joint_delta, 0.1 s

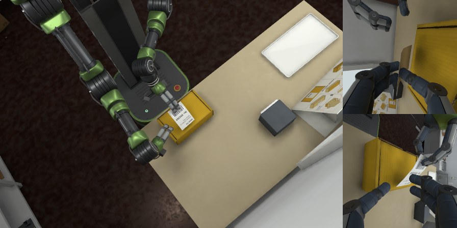R joints 3 33 63 9 -106 -114, 590 -134 978, -37 70 -61, -17 59 78, 33, tips 0 -25 145, 12 25 146, -12 25 147. L joints -46 -1 103 -21 -84 49, 521 -40 980, 93 6 -37, -37 -2 -93, 0, tips 0 6 144, 12 -7 146, -12 -6 146. Torso joints 727. Base. Camera 1005 -177 2334, -33 7 -94, 59 80 -14

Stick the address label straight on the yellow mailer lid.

R500500500500500500501t500499500i500500500m500500500 L504503487510504499500t500493497i500509496m500509496 B500500500
